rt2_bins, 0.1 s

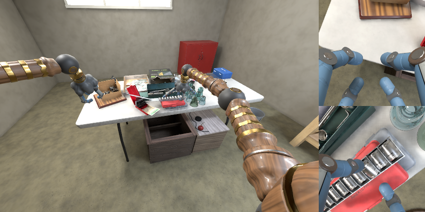R 981 -406 95, 28 0 -96, -96 3 -28, 45, tips 0 -32 179, 145 0 158, 0 33 179, -146 0 158. L 859 248 271, 53 1 -85, 76 -46 47, 50, tips 0 34 178, 35 0 179, 0 -35 179, -35 0 179. Camera 124 -20 669, 78 -18 -60, -22 -97 0

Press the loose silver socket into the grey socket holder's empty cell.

0 124 128 129 129 132 128 197 128 128 128 128 128 128 128 128 128 128 128 128 128 128 128 128 128 128 190 128 128 128 128 128 128 128 128 128 128 128 128
